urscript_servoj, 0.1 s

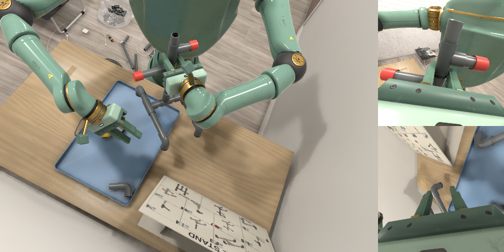R joints 87 52 -86 98 -84 50 18, 561 -139 196, 25 71 -66, 12 -70 -70, 43. L joints 94 16 -86 79 -52 109 -129, 360 -41 343, -87 -45 -19, -44 89 -9, 25. Torso joints 290. Base. Camera 802 -47 921, -37 11 -92, -3 99 12
servoj([1.5151, 0.9116, -1.5073, 1.7073, -1.4641, 0.8652, 0.3200]) # right
rq_move(156) # right
servoj([1.6324, 0.2735, -1.5032, 1.3827, -0.9041, 1.8969, -2.2461]) # left
rq_move(196) # left
set_torso([0.290])
set_base([0.000, 0.000, 0.0000])

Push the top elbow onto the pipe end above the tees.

servoj([1.6171, 0.7495, -1.6972, 1.5802, -1.8190, 0.8599, 0.5436]) # right
servoj([1.6329, 0.2752, -1.5031, 1.3830, -0.9049, 1.8955, -2.2470]) # left
rq_move(254) # left
set_base([0.000, 0.000, -0.0001])
